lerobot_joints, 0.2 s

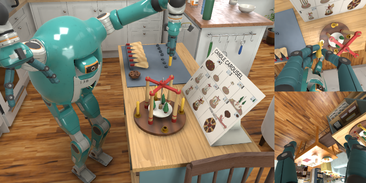R joints 97 127 -39 124 121 -93 -57, 334 -387 339, 34 0 -94, 0 100 0, 126, tips 0 -75 146, 12 74 147, -12 74 147. L joints 126 63 -76 84 -69 105 -10, 519 182 298, 0 1 -100, 46 -89 -1, 2, tips 0 10 145, 12 -9 146, -12 -10 146. Torso joints 427. Base. Camera 901 -633 728, -46 66 -60, 82 58 1
{"right_j1.pos": 96.6, "right_j2.pos": 127.0, "right_j3.pos": -39.1, "right_j4.pos": 124.3, "right_j5.pos": 121.3, "right_j6.pos": -92.8, "right_j7.pos": -56.9, "right_grip.pos": 100, "right_thumb_x.pos": 0.0, "right_thumb_y.pos": -74.9, "right_thumb_z.pos": 145.6, "right_index_x.pos": 11.5, "right_index_y.pos": 73.7, "right_index_z.pos": 146.7, "right_middle_x.pos": -11.5, "right_middle_y.pos": 73.6, "right_middle_z.pos": 146.7, "left_j1.pos": 126.2, "left_j2.pos": 62.6, "left_j3.pos": -75.5, "left_j4.pos": 84.3, "left_j5.pos": -69.4, "left_j6.pos": 105.2, "left_j7.pos": -10.0, "left_grip.pos": 2, "left_thumb_x.pos": 0.0, "left_thumb_y.pos": 10.0, "left_thumb_z.pos": 145.0, "left_index_x.pos": 11.5, "left_index_y.pos": -9.1, "left_index_z.pos": 146.3, "left_middle_x.pos": -11.5, "left_middle_y.pos": -9.5, "left_middle_z.pos": 146.1, "t1.pos": 427.3, "forward.pos": 0.0, "left.pos": 0.0, "turn_left.pos": 0.0}

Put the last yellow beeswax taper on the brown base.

{"right_j1.pos": 96.7, "right_j2.pos": 127.1, "right_j3.pos": -39.1, "right_j4.pos": 124.2, "right_j5.pos": 121.4, "right_j6.pos": -92.8, "right_j7.pos": -56.9, "right_grip.pos": 100, "right_thumb_x.pos": 0.0, "right_thumb_y.pos": -74.9, "right_thumb_z.pos": 145.6, "right_index_x.pos": 11.5, "right_index_y.pos": 73.6, "right_index_z.pos": 146.8, "right_middle_x.pos": -11.5, "right_middle_y.pos": 73.6, "right_middle_z.pos": 146.8, "left_j1.pos": 129.1, "left_j2.pos": 51.6, "left_j3.pos": -78.0, "left_j4.pos": 71.6, "left_j5.pos": -70.3, "left_j6.pos": 104.6, "left_j7.pos": -11.8, "left_grip.pos": 0, "left_thumb_x.pos": 0.0, "left_thumb_y.pos": 2.3, "left_thumb_z.pos": 142.0, "left_index_x.pos": 11.5, "left_index_y.pos": -1.8, "left_index_z.pos": 143.6, "left_middle_x.pos": -11.5, "left_middle_y.pos": -3.0, "left_middle_z.pos": 143.7, "t1.pos": 427.1, "forward.pos": -0.1, "left.pos": 0.0, "turn_left.pos": 0.0}
